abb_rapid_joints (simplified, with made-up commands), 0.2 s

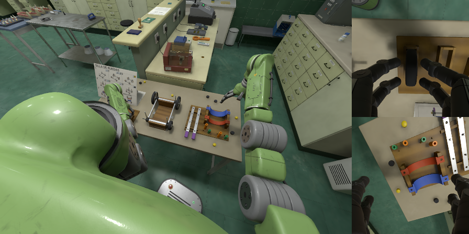R joints -16 48 36 25 125 141 56, 657 -34 270, 0 0 -100, 8 100 0, 126, tips 18 -74 147, 18 74 147, -18 74 147, -18 -74 147. L joints 57 10 48 38 141 117 8, 358 617 66, 0 0 -100, -24 97 0, 30, tips 19 23 146, 18 -23 147, -18 -23 147, -18 23 147. Torso joints 791. Base. Head 30 55. Camera 96 39 798, 49 28 -83, 50 -86 0
T_ROB_R: MoveAbsJ [-15.7,48.2,36.0,25.3,125.2,141.0,55.8], v10, fine, tool0;
T_ROB_R: g_MoveTo 126.1;
T_ROB_R: Set_thumb [18.4,-73.9,146.7];
T_ROB_R: Set_index [18.4,73.7,146.7];
T_ROB_R: Set_middle [-18.4,73.7,146.7];
T_ROB_R: Set_ring [-18.4,-73.7,146.7];
T_ROB_L: MoveAbsJ [56.6,10.4,47.6,37.8,140.5,117.4,7.9], v10, fine, tool0;
T_ROB_L: g_MoveTo 30.5;
T_ROB_L: Set_thumb [18.7,23.2,146.3];
T_ROB_L: Set_index [18.4,-23.3,146.7];
T_ROB_L: Set_middle [-18.4,-23.4,146.5];
T_ROB_L: Set_ring [-18.4,23.4,146.6];
Set_torso [790.6];
Set_base [0.0,0.0,0.0];
Set_head [30.3,55.5];

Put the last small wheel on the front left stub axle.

T_ROB_R: Set_ring [-18.4,-73.6,146.7];
T_ROB_L: MoveAbsJ [56.6,10.5,47.6,37.7,140.5,117.5,7.7], v10, fine, tool0;
T_ROB_L: g_MoveTo 27.3;
T_ROB_L: Set_thumb [18.7,21.2,146.3];
T_ROB_L: Set_index [18.4,-20.3,146.7];
T_ROB_L: Set_middle [-18.4,-20.4,146.5];
T_ROB_L: Set_ring [-18.4,20.4,146.6];
Set_base [0.0,0.1,0.0];
